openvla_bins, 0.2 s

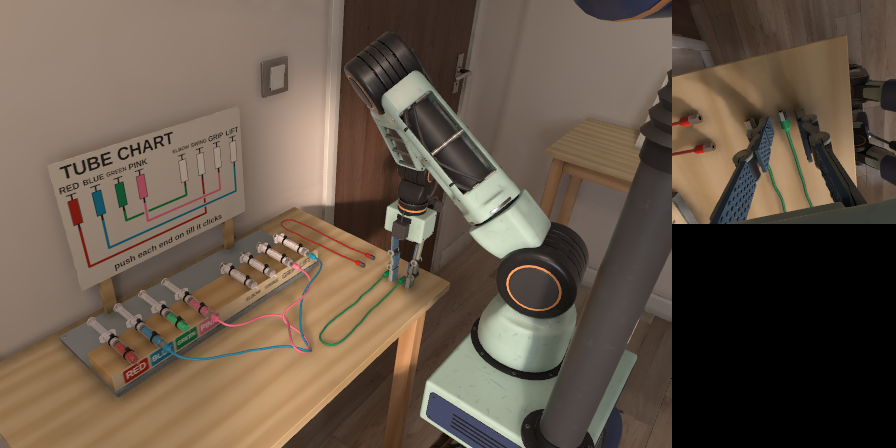R 155 121 1243, -6 85 52, 80 35 -49, 32. Base. Camera 781, 4 -84 -53

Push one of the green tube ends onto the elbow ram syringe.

128 128 128 128 128 128 0 128 128 128
